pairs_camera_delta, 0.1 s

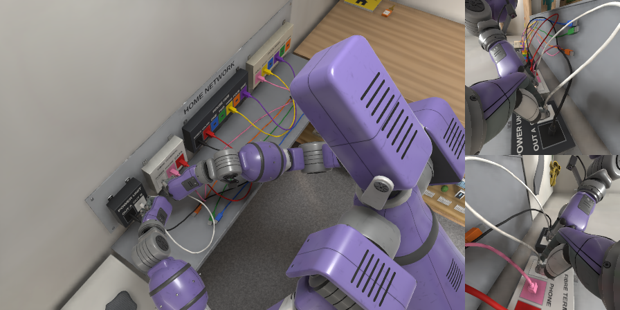R -192 88 1108, -62 -8 78, -63 65 -43, 0, tips 15 35 124, 16 57 125, 7 45 63, -10 43 56. L -248 153 1066, -65 -7 76, -59 68 -44, 1, tips 16 -35 125, 16 -57 126, 7 -45 63, -10 -43 56. Base. Camera 1077, -3 -57 -82

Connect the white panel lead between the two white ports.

R: position x=-7 y=-5 z=+6 rotation rx=+0.3 ry=+0.1 rz=+0.2 grip=-1 thumb thumb_x=+1 thumb_y=+18 thumb_z=-6 index index_x=+3 index_y=-16 index_z=-6 middle middle_x=+0 middle_y=+0 middle_z=+0 ring ring_x=+0 ring_y=+0 ring_z=+0 | L: position x=-8 y=-2 z=+4 rotation rx=+0.1 ry=-0.4 rz=-0.1 grip=-1 thumb thumb_x=+0 thumb_y=-18 thumb_z=-6 index index_x=+3 index_y=+18 index_z=-7 middle middle_x=+0 middle_y=+0 middle_z=+1 ring ring_x=+0 ring_y=+0 ring_z=+1
